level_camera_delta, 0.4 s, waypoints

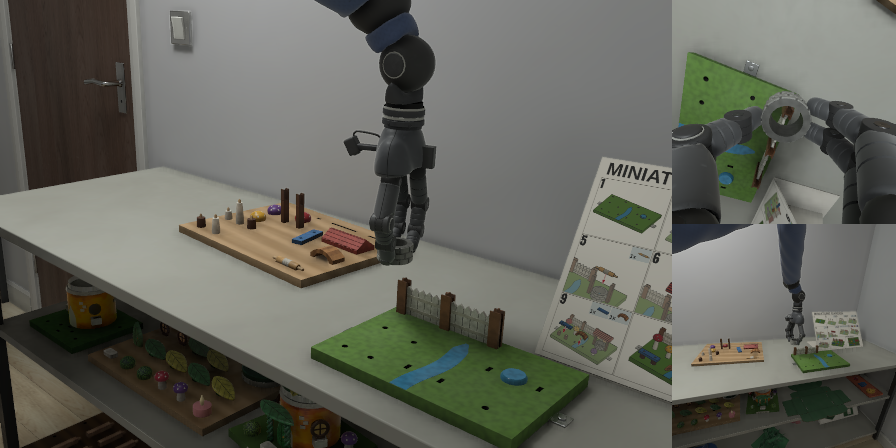R 96 346 1009, -2 100 1, 41 0 91, 44, tips 0 -33 176, 15 34 178, -15 33 178. Base. Camera 475, 1 30 95, 100 -2 0

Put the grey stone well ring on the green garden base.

R583511382500498500485t500512497i500490498m500491498
